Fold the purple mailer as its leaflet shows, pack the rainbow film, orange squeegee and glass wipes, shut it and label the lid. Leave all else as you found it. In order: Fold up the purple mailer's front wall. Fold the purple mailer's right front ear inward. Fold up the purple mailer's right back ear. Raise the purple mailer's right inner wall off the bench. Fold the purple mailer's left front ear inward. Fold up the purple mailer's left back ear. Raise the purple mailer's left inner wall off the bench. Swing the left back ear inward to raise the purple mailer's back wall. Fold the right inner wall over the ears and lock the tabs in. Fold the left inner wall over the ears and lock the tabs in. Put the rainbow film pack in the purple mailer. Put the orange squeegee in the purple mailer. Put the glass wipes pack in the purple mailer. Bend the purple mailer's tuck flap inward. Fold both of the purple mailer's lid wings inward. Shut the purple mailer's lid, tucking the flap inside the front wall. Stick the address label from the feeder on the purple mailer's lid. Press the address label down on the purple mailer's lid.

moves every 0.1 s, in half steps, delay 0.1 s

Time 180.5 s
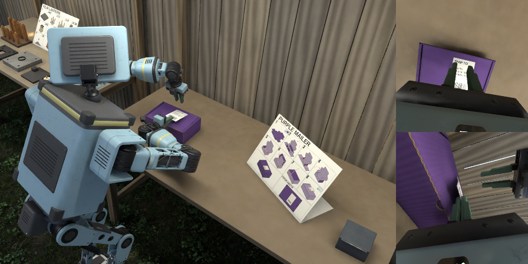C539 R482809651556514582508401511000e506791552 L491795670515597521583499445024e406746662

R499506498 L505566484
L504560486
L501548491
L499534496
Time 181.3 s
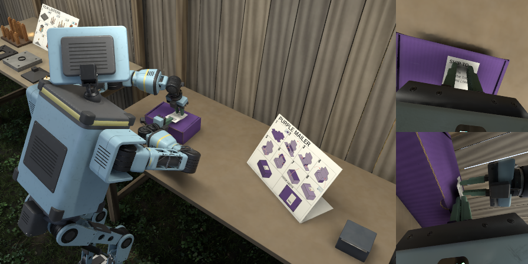C539 R482810651555513582508401511000e505792552 L492812667515597522583500445024e407756661

hold
hold
R500500500500500500509
hold
hold
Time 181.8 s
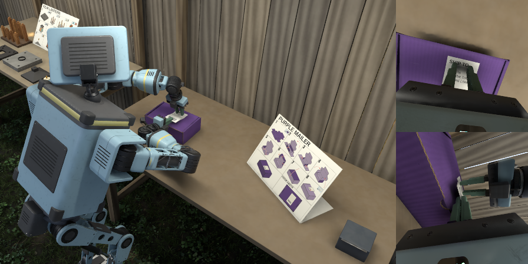C539 R482810651556514582508401511000e505792552 L492812667515597522583500445024e407756661

hold
R495498491
R483496474
R470492455e504506488
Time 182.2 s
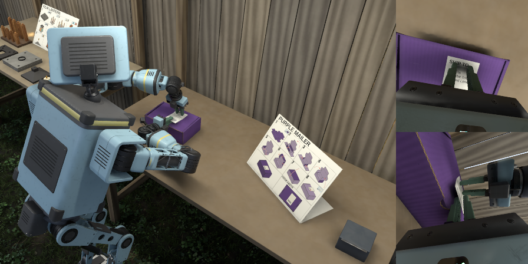C539 R482810650556513582508401511009e505792551 L492812667515597521583500445024e407756661

R465492446e504506488
R466492448500500500500
R471498457
R482518472
